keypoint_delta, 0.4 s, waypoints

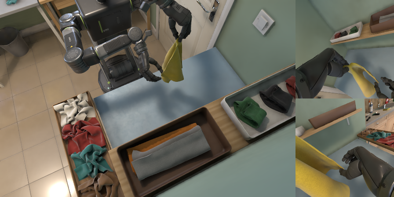R 38 791 470, 76 58 -30, -37 0 -93, 25, tips 15 27 124, 21 68 125, 4 68 125, -12 68 121, -27 70 110. L 112 588 520, 11 98 -16, -88 18 45, 0, tips 15 -38 125, 21 -52 126, 4 -50 125, -13 -47 122, -28 -49 109. Base. Camera 1043, -3 92 40, 100 3 0

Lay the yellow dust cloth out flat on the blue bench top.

R518502493502500504499501496t500500500m500500500r500500500l500501500 L500500500t504469485i498520491m501509495r500500500l501500500 B500500500
